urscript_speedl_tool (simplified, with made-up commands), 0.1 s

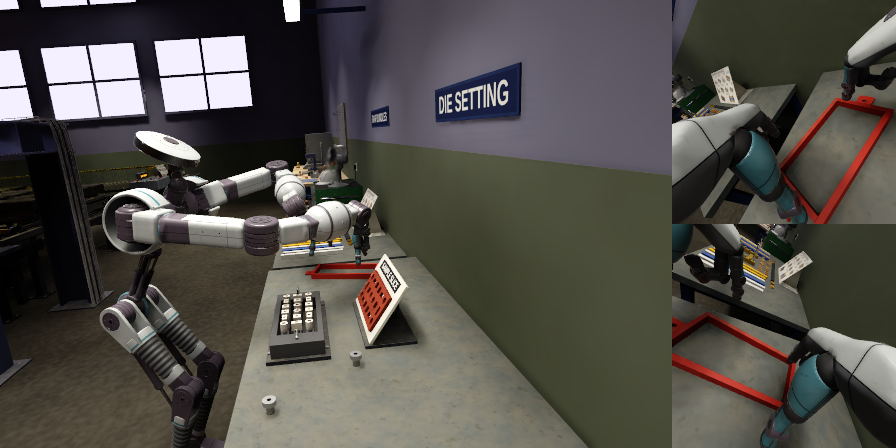R 74 545 1756, 0 100 1, 28 -1 96, 83, tips 22 -14 152, 22 124 154, 8 55 93. L -107 521 1860, 5 100 0, -58 3 -81, 85, tips 21 14 152, 21 -129 152, 9 -55 93. Base. Camera 1497, -2 22 98, 100 8 0

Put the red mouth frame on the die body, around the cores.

right: speedl(in_tool([-0.041, 0.129, 0.035, 0.01, 0.00, -0.12]), a=5)
right: rq_move(77)
right: set_thumb([0.000, 0.000, 0.000])
right: set_index([0.000, 0.000, 0.000])
right: set_middle([0.000, 0.000, 0.000])
left: speedl(in_tool([-0.024, 0.009, 0.077, -0.03, -0.07, -0.66]), a=5)
left: rq_move(73)
left: set_thumb([0.000, 0.000, 0.000])
left: set_index([0.000, 0.000, 0.000])
left: set_middle([0.000, 0.000, 0.000])
set_base([0.000, 0.000, 0.00])
